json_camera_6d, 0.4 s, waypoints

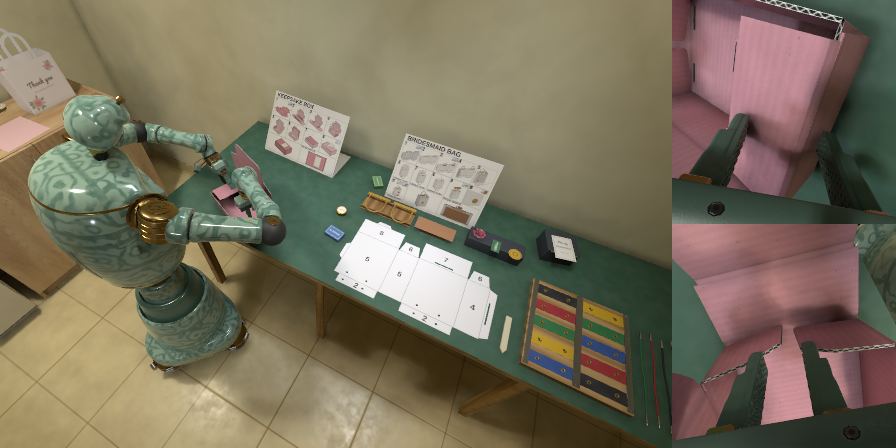R -340 -40 1342, -3 62 79, -77 49 -41, 30. L -478 -171 1448, 40 80 44, -56 -17 81, 58. Base. Camera 1109, 3 -62 -78
{"right": {"position": [-0.340, -0.040, 1.342], "rotation": [0.638, 0.618, -0.459, -0.769, 0.489, -0.412], "gripper": 0.030}, "left": {"position": [-0.478, -0.171, 1.448], "rotation": [-0.730, 0.570, -0.377, -0.556, -0.174, 0.813], "gripper": 0.058}, "base": [0.000, 0.000, 0.000]}

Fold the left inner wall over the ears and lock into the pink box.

{"right": {"position": [-0.340, -0.036, 1.348], "rotation": [0.637, 0.617, -0.461, -0.770, 0.482, -0.419], "gripper": 0.031}, "left": {"position": [-0.471, -0.166, 1.457], "rotation": [-0.707, 0.657, -0.262, -0.619, -0.395, 0.679], "gripper": 0.052}, "base": [0.000, 0.000, 0.000]}
